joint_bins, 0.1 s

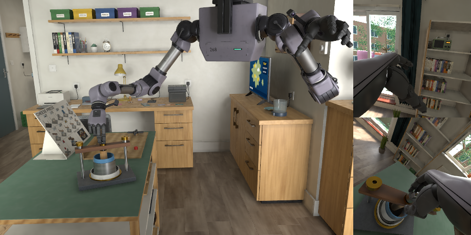R joints 10 35 88 57 -70 -40, 502 -428 192, -1 -2 -100, 80 60 -2, 35, tips 15 21 124, 23 72 125, 5 72 125, -11 40 66, -27 38 59. L joints 19 38 126 2 -74 80, 566 429 598, 79 -15 -59, -46 -78 -42, 96, tips 15 12 123, 26 -105 124, 5 -106 125, -16 -106 122, -40 -102 103. Torso joints 803. Base. Camera 1455 509 607, -84 -48 -24, -49 87 -2

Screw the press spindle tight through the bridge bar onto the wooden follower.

145 124 105 132 102 85 66 128 131 128 128 126 128 128 126 128 128 128 128 128 128 128 127 128 128 128 128 128 255 128 128 128 128 128 128 128 128 128 128 128 128 128 128 128 128 128 128 128
